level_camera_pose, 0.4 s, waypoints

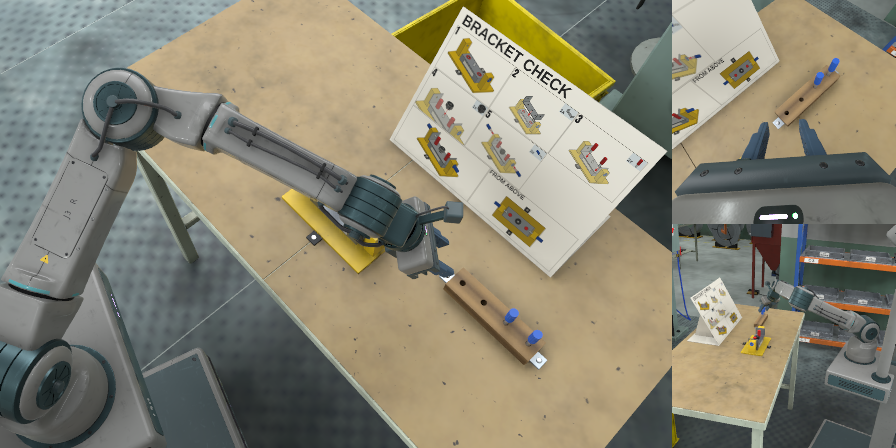R 189 875 404, 59 81 5, 7 1 -100, 42. Base. Camera 1013, 1 88 47, 100 -2 0
R547719351559581505507501400042 B500500500

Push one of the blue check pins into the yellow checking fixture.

R566722335580560506507501400042
